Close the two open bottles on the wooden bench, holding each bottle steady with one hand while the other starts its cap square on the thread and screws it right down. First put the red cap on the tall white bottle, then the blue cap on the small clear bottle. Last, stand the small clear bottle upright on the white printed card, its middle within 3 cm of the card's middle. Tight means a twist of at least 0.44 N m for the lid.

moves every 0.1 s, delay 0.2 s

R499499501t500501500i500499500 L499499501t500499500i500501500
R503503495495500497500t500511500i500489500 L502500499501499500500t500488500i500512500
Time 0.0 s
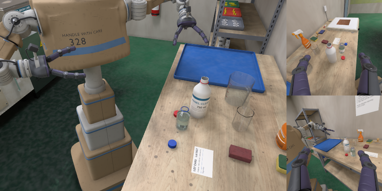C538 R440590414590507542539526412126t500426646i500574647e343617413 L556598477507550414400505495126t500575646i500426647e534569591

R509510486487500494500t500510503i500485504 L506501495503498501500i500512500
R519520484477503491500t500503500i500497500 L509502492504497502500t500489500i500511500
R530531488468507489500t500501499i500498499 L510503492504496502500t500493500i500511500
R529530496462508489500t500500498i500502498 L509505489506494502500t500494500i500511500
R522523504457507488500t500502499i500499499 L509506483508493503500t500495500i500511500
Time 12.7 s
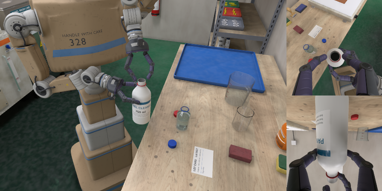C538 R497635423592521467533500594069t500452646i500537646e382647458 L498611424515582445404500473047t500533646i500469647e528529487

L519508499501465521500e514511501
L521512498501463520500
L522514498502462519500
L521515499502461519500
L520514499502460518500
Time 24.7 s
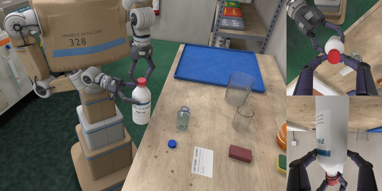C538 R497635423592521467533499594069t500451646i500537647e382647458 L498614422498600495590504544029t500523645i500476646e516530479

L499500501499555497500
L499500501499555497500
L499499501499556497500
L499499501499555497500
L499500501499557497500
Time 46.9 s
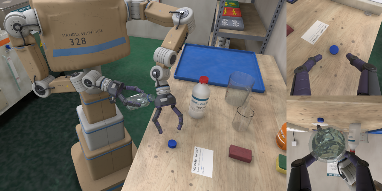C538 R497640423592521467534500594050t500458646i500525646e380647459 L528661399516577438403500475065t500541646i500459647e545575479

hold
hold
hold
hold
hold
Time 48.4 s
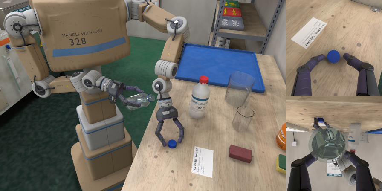C538 R497640423592521467534500594050t500458646i500525646e380647459 L530672390516577438403500475049t500532646i500467647e539583474

Lt500494500i500505500
Lt500494500i500505500
L499498501t500494500i500505500
Lt500494500i500505500
Lt500497499i500505499
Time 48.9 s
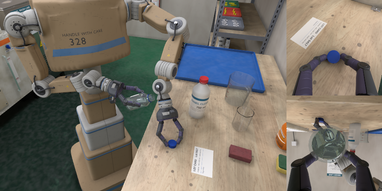C538 R497640423592521467534500594050t500458646i500525646e380647459 L530672390516577438403500475033t500523646i500473647e539584474

Lt500494498i500511497
Lt500491496i500516495
Lt500490496i500516495
Lt500489496i500517495
hold
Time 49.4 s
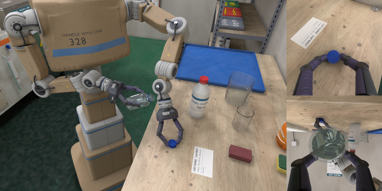C538 R497640423592521467534500594050t500458646i500525646e380647459 L530672390516577438403500475030t500521646i500475647e539584474

hold
R498498501500499498500
R498497500500499496500
R497496499499499494500
R496495499498499491500 L499496501
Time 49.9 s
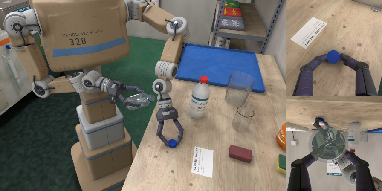C538 R497639423593519468533500594050t500458646i500525646e380647459 L530672390516577438403500475029t500521646i500475647e539584474

R495494499497499487500 L500485502
R494492498497498484500 L500471504
R494492498497498482500 L499455509
R494492498497498482500 L498444515
R494491498497498481500 L497440522500501500500
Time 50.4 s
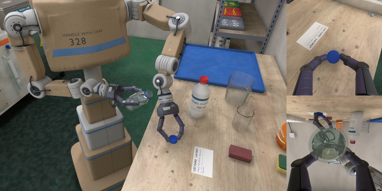C538 R496636422595496470530497595050t500458646i500525646e375647458 L530663391516577438403500475029t500521646i500475647e541580475

R494491498496498481500 L495441526
R495491497496497481500 L494441529501501500500
R495491497496497481500 L492442529
R495491497497498481500 L486444529501501500500e499460521
R495491497497498481500 L479445531
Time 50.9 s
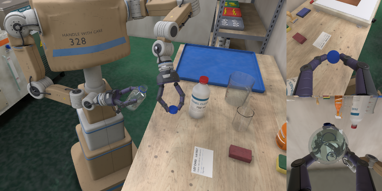C538 R493632420589462476524495597050t500458646i500525646e375647456 L528632404515576437403500477029t500521646i500475647e549559486

R495490498497498482500 L470453531501501500500
R495491498497498484500 L461458530501501500500
R496493498497499487500 L452468528501502500500
R496494499498499490500 L449477525
R497495499499499493500 L455484520501501500500
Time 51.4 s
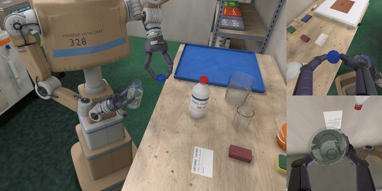C538 R491628419573434482519494598050t500458646i500525646e386645453 L514607420513576437402500479029t500521646i500475647e545539495

L465491513e471477495
L472498507501501500500e472479496
L476501503e476487492
L478504500
L481506499
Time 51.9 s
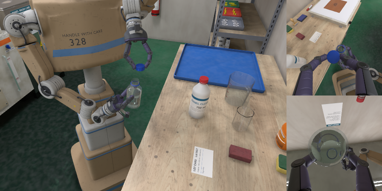C538 R490626419567428484517494598050t500458646i500525646e392643452 L495602428512576437402500481029t500521646i500475647e530525493

L488504499
hold
hold
hold
hold
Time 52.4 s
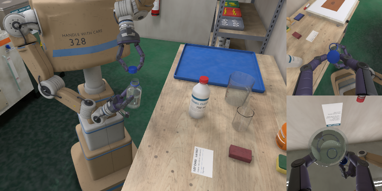C538 R490626418568428484518494598050t500458646i500525646e392643452 L489604428512577437402500481029t500521646i500475647e522523489

hold
hold
L501499494501500501500
L503500486501500503500
L505502482501500504500
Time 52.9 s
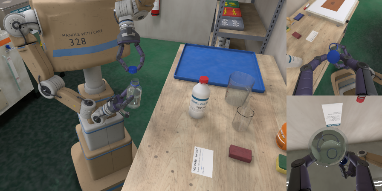C538 R490626418568428484518494598050t500458646i500525646e391643452 L489604427512577437402500481029t500521646i500475647e522523489

L506502482501500504500
L505501484501500504500
L503500487501500503500
L501499493501500502500
L500499498
